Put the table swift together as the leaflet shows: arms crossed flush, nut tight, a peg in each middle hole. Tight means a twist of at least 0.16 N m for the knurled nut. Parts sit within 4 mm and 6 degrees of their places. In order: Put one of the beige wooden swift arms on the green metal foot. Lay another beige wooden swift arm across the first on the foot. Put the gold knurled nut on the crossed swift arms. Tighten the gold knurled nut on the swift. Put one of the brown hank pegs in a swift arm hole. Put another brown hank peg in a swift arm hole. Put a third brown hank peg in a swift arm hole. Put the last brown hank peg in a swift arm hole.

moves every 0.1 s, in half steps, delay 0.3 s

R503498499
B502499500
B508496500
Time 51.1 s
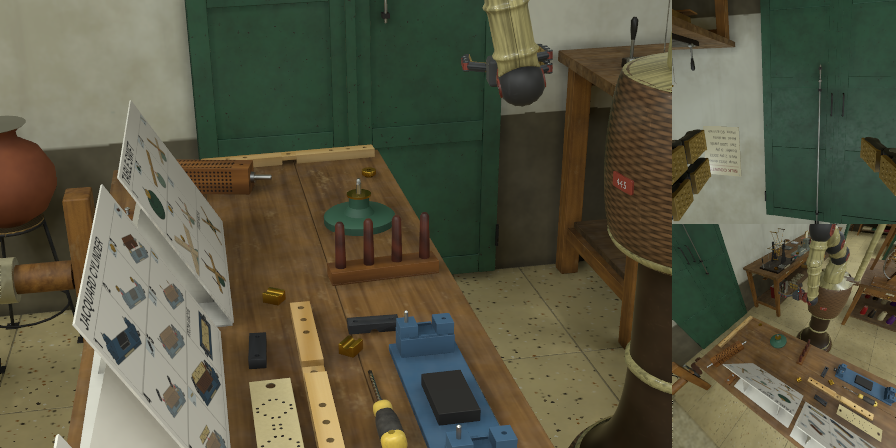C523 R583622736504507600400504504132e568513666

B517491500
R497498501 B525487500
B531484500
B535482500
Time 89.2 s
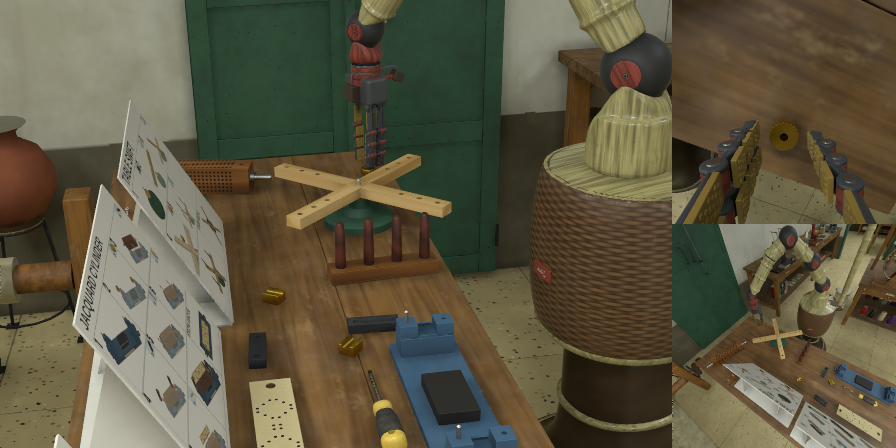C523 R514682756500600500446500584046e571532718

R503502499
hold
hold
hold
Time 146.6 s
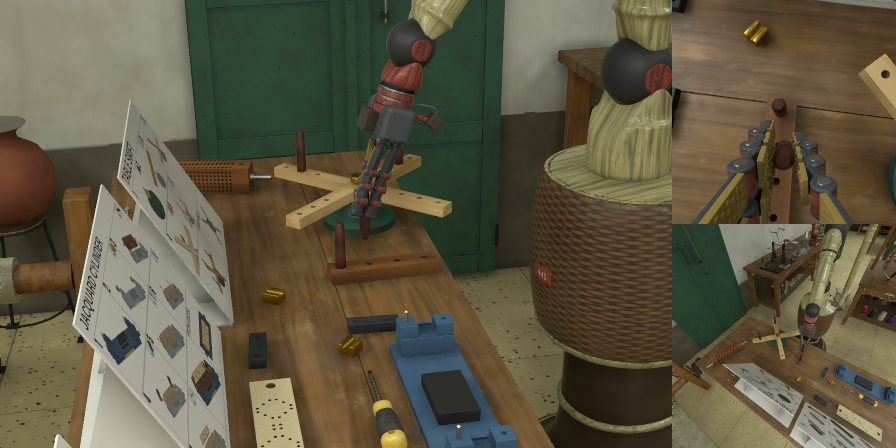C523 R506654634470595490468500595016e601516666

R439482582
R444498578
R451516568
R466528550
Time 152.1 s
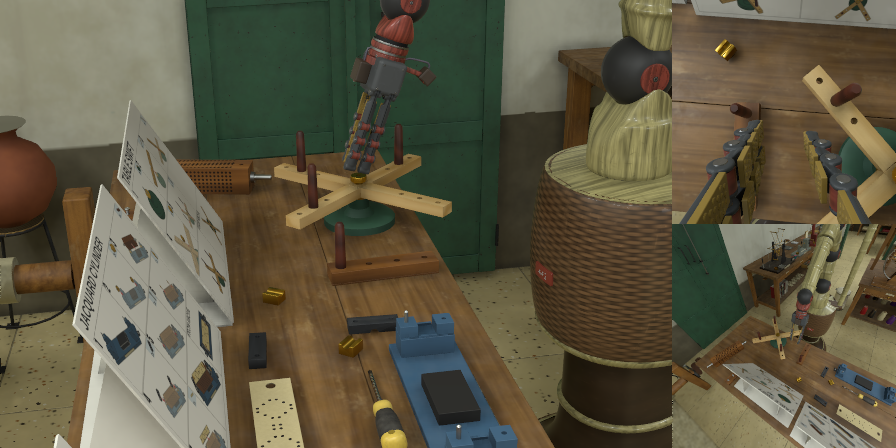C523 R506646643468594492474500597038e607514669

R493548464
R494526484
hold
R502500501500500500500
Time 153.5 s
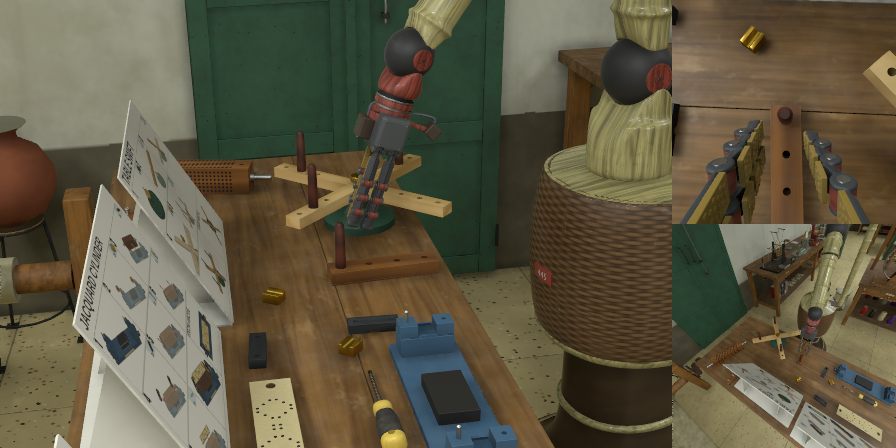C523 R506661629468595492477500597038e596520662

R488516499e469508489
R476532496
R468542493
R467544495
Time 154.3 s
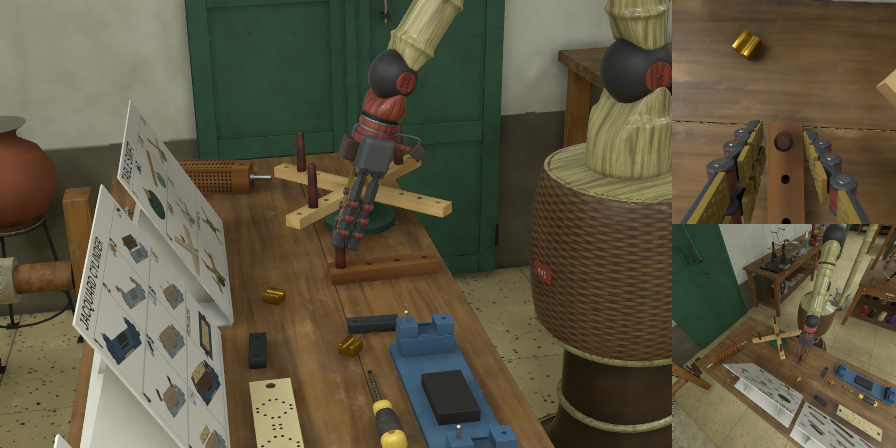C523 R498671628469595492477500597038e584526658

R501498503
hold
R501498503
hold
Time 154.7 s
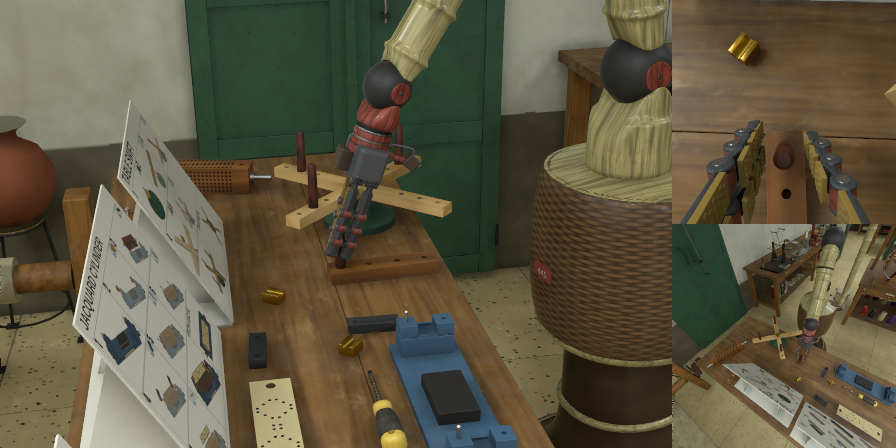C523 R497673627468594492478500598038e582527657

R501498503500500500469
R501496503
hold
hold
R502496501
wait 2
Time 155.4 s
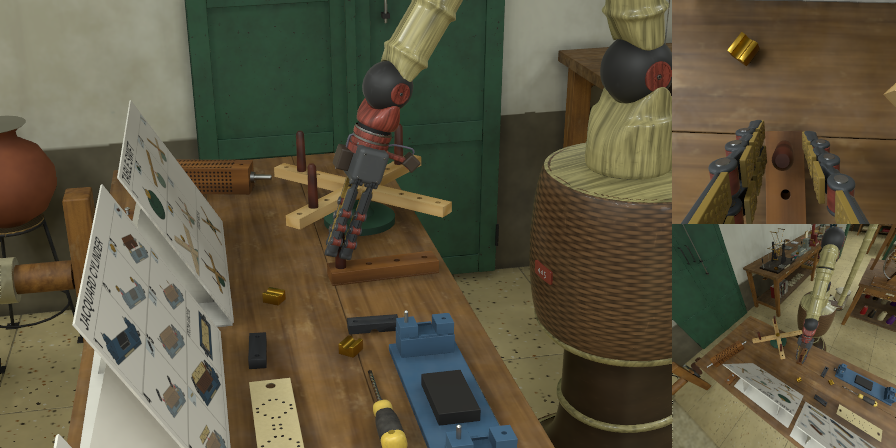C523 R497673627468594492478500598029e582527657

hold
hold
hold
R501492503
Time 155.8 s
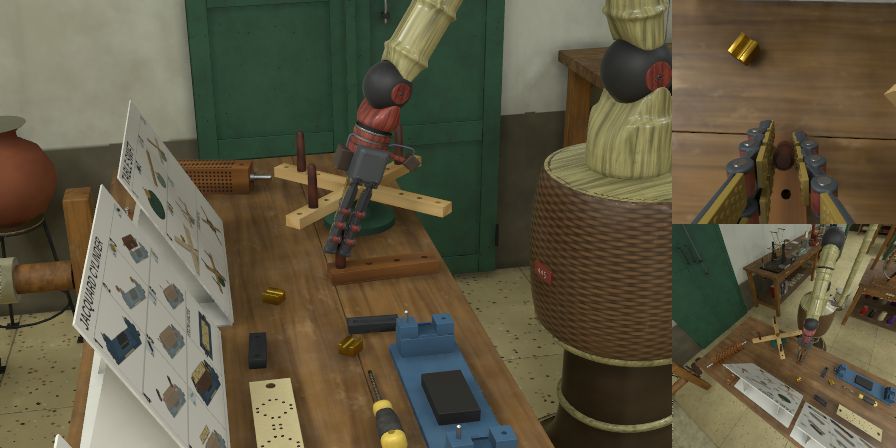C523 R497673627468594492478500598017e582527657

R501484503
R502468504
R504450505
R511432512
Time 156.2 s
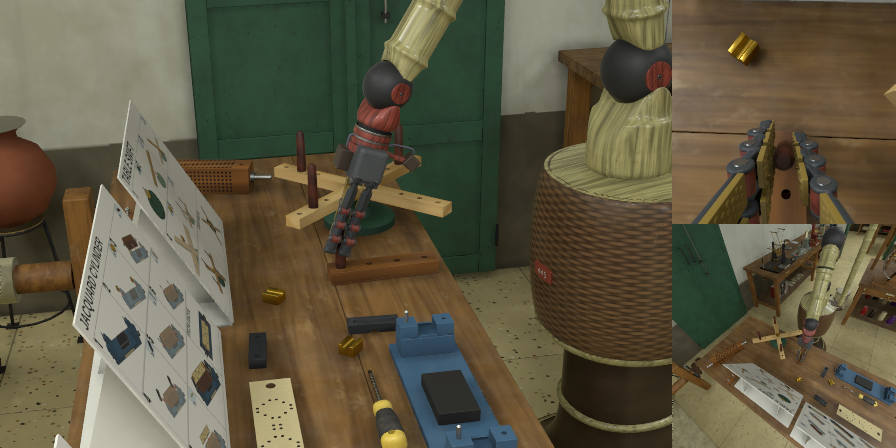C523 R496673627468594492478500598016e583527657

R520418524
R535418541
R547426559
R558442571
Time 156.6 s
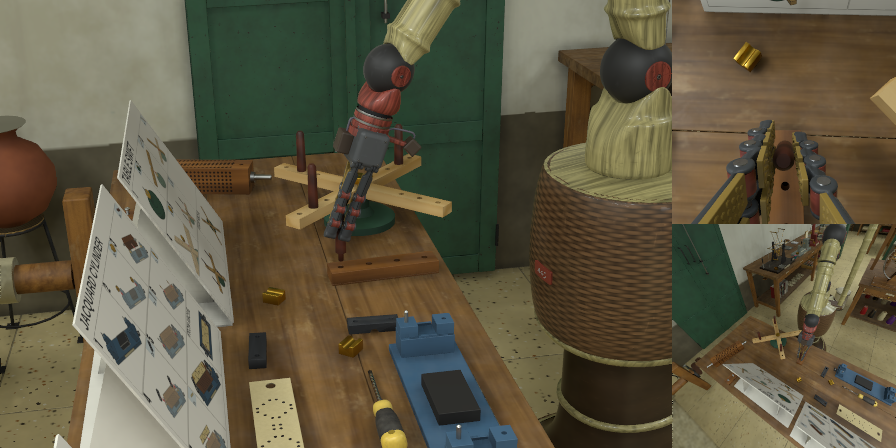C523 R498663629468594492478500597016e591520661

R564456580
R567468582
R571476585
R571484587501500498500
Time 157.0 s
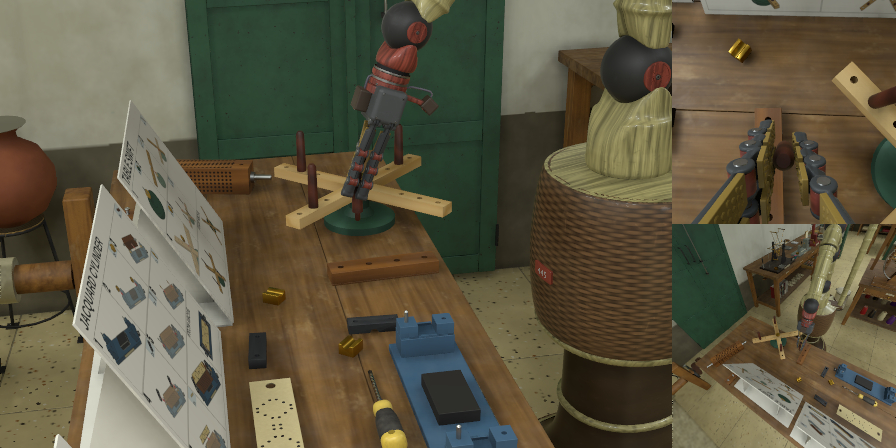C523 R508649640468594492478501597016e608513669

R571494587
R567508582
R560524572
R543532554
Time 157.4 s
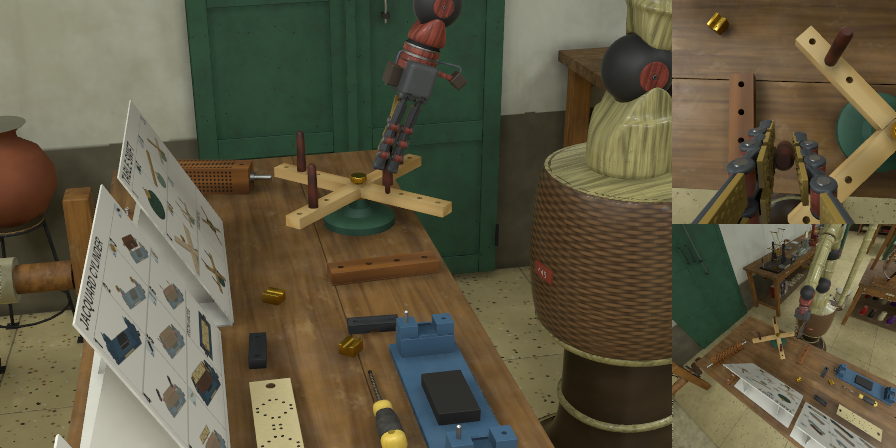C523 R522645656468594491477501597016e624510675

R525532534
R512520518
R507510507
hold
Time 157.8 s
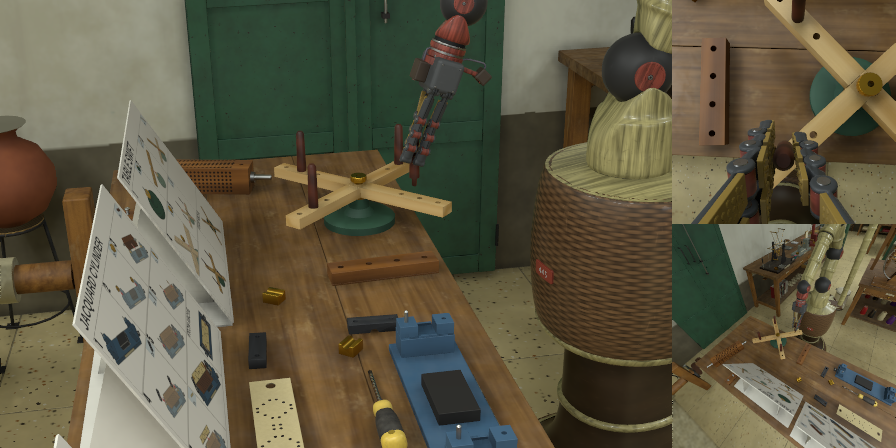C523 R533649668468594492477501597016e629511677

hold
hold
hold
hold
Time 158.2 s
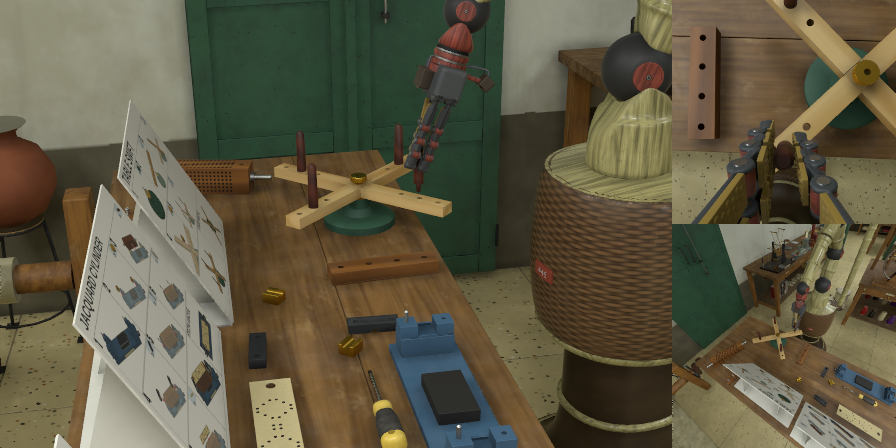C523 R534652670468595492478501597016e629511677

hold
R500498500
hold
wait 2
R504500501
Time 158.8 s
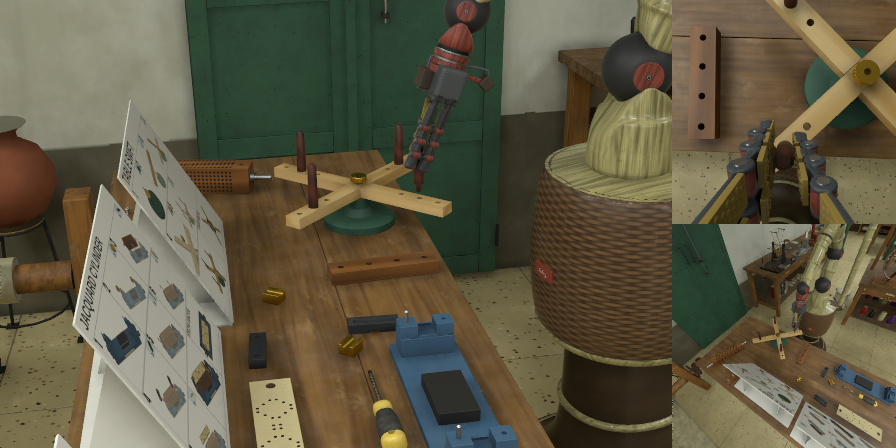C523 R534652670468595492478501597016e628511677

R504504501
R504510501
R503514499
R503516499502500501500
R502514501
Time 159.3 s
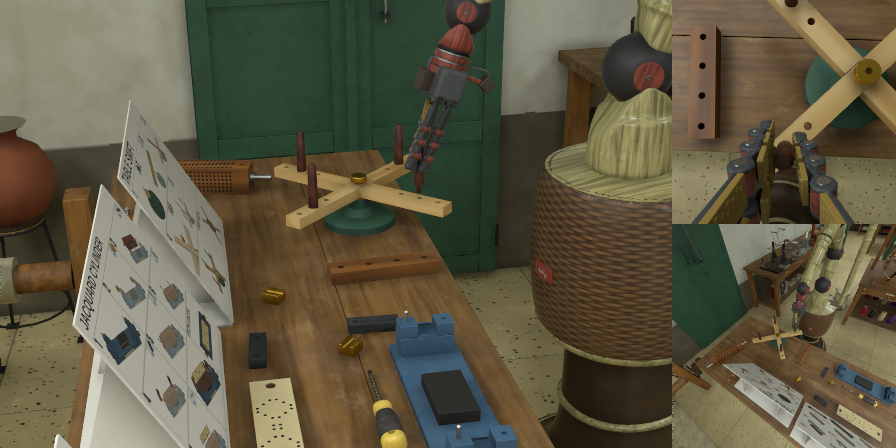C523 R534653669468595492478501597016e628511677

R503516502
R502516501
R502514501
R502508501
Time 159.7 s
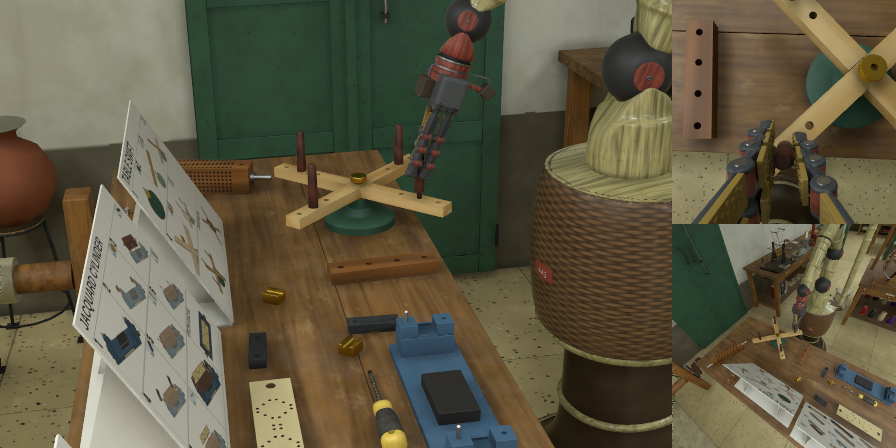C523 R534656669468594493478500597016e625512676

hold
hold
hold
hold
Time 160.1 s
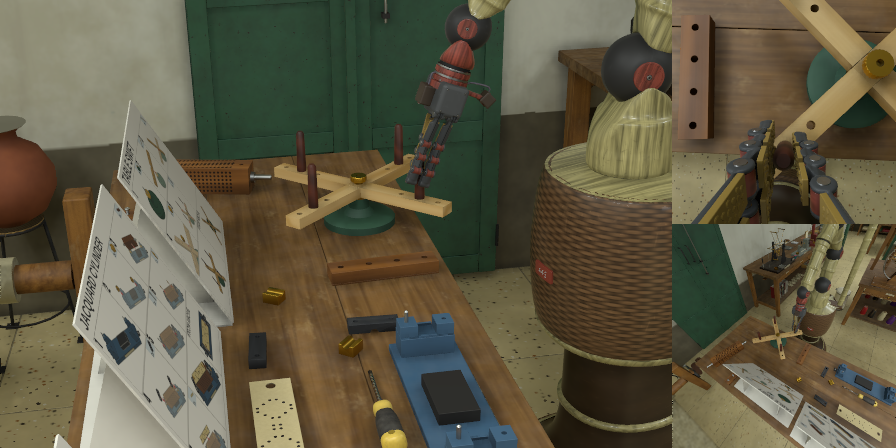C523 R534659669468594493478500597016e623513676

R502498501499500502518
hold
hold
hold
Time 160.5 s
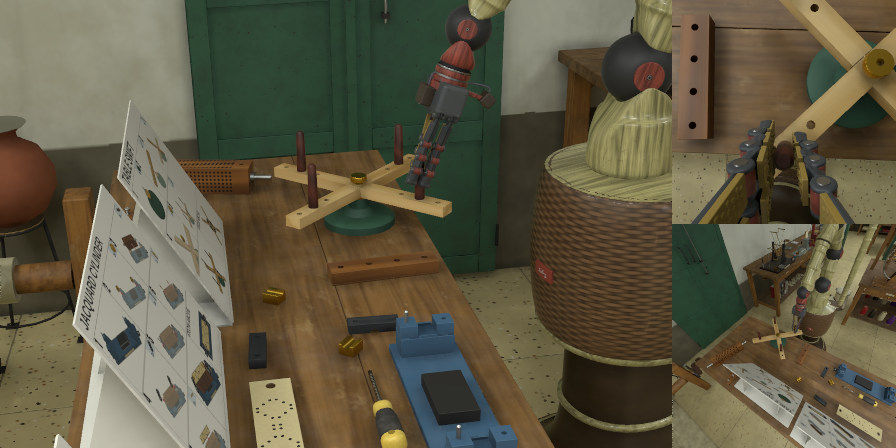C523 R534659669468594493478500597016e623513676

hold
hold
R503492502
R508482503
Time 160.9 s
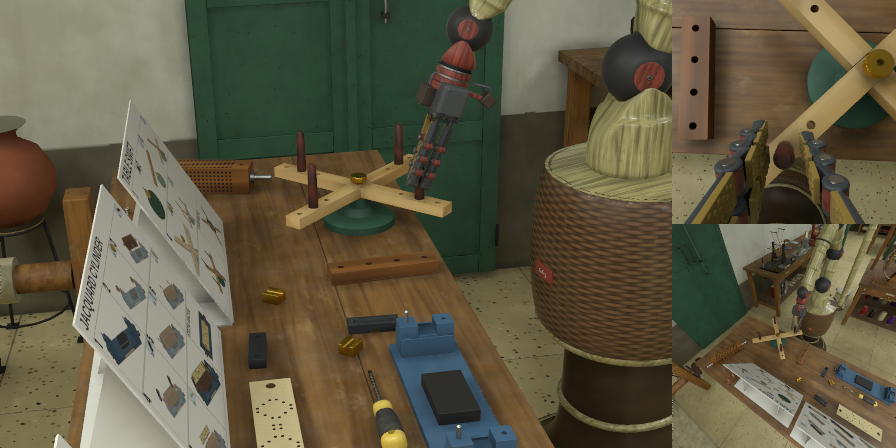C523 R534659669467594493478500597035e623513676

R512464503
R518446505
R520428506500500500526
R519414508
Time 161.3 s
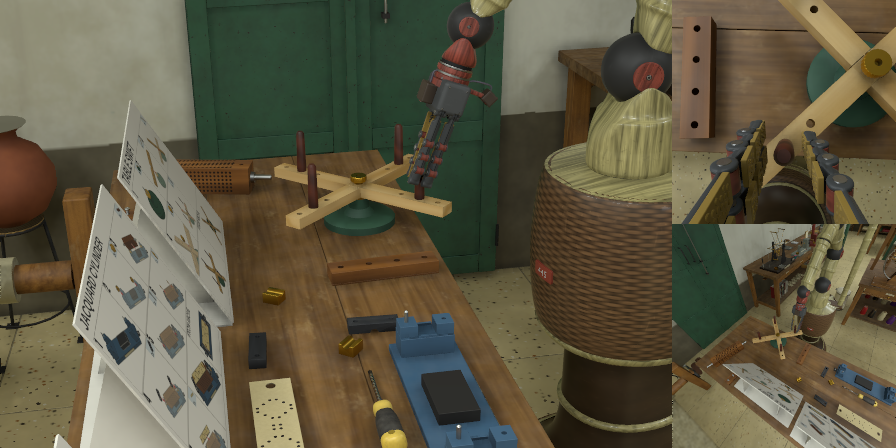C523 R535656669467594492478500597034e627512677

R507406505
R491402499
R481414496
R479436495499500497500
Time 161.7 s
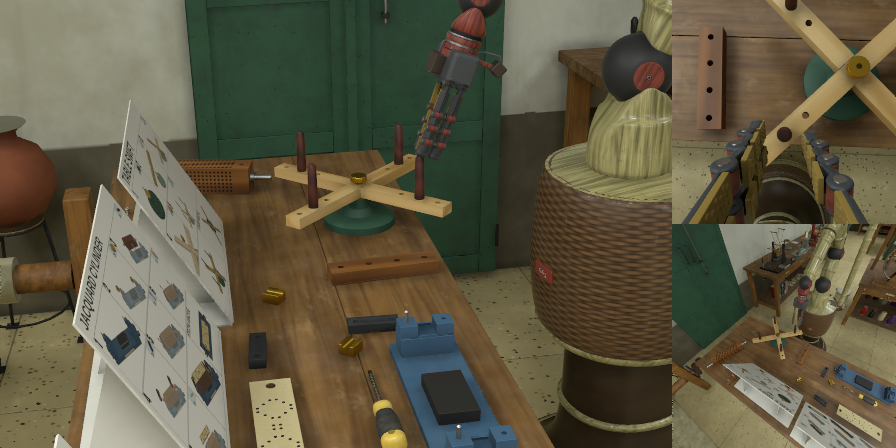C523 R539640670467594493478500597037e643509677

R487464498
R493482500
hold
hold
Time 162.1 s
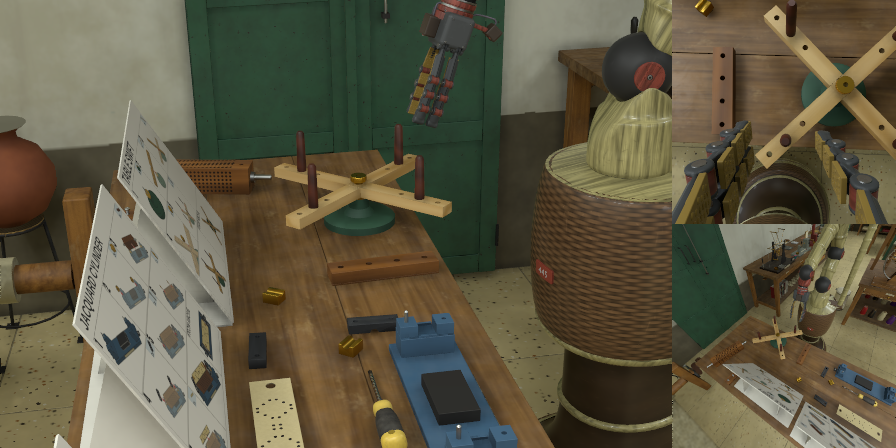C523 R535627669468594493478500598060e647508677

hold
hold
hold
hold
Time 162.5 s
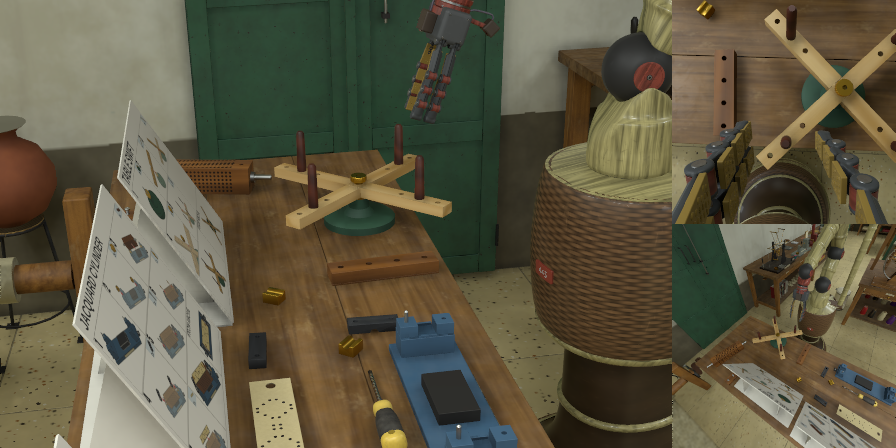C523 R534627669468594493478500597060e647508677

hold
hold
hold
hold
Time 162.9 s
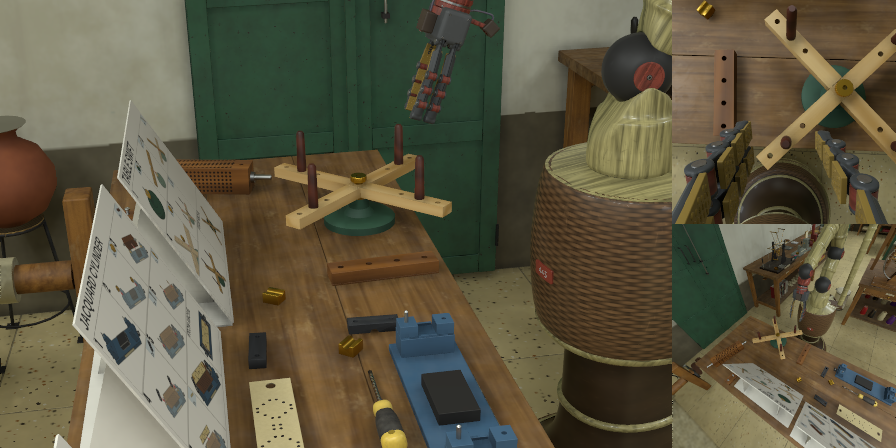C523 R534627669468594493478500597060e647508677

hold
hold
hold
hold
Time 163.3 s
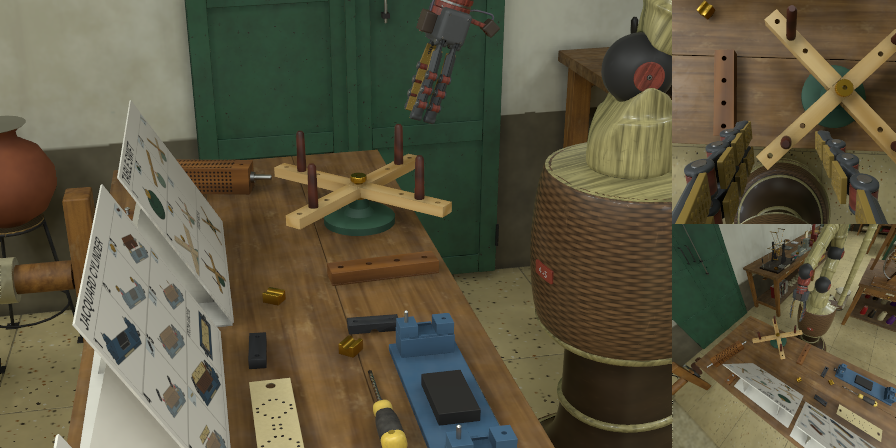C523 R534627669468594493478500597060e647508677

done
